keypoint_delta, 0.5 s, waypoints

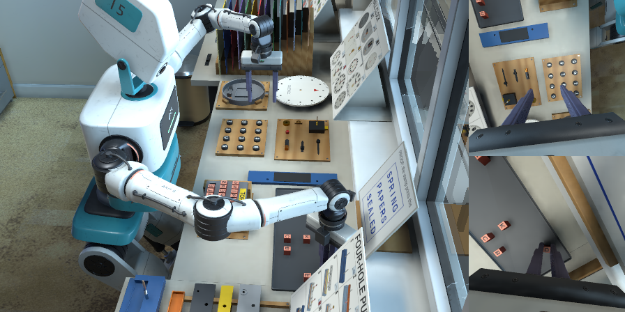R 198 1170 978, 0 100 0, 68 0 -74, 17. L 47 1012 1578, 0 100 0, -99 0 10, 70. Base. Camera 1958, -3 62 78, 100 5 0

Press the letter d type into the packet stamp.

R494461505511499487488499513 B500500500
